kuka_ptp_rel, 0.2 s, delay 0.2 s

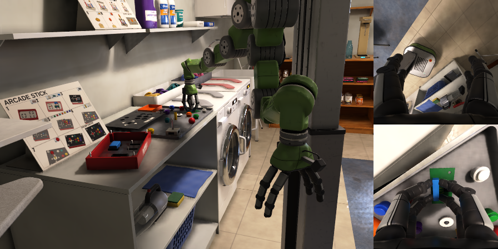R joints 63 40 20 24 149 101 -44, 343 -705 21, 0 0 -100, -65 76 0, 9, tips 18 -12 147, 18 13 147, -18 13 147, -18 -12 147. L joints 89 -44 53 103 120 148 -126, 86 438 76, 0 0 -100, 92 39 0, 126, tips 18 74 147, 18 -74 147, -18 -74 147, -18 74 147. Torso joints 799. Base. Camera 294 1100 477, 4 -96 -29, -100 -3 -5

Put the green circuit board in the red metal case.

R: PTP_REL {A1 -2.03, A2 -9.07, A3 10.42, A4 5.00, A5 -4.46, A6 8.96, A7 2.85}
R: GRIP(0.0)
R: SET_thumb({thumb_x 0.0, thumb_y -1.1, thumb_z 0.7})
R: SET_index({index_x 0.0, index_y 1.6, index_z 1.1})
R: SET_middle({middle_x 0.0, middle_y 1.1, middle_z 1.2})
R: SET_ring({ring_x 0.0, ring_y -1.8, ring_z 1.0})
L: PTP_REL {A1 -0.04, A2 0.12, A3 0.03, A4 -0.17, A5 -0.04, A6 0.04, A7 0.00}
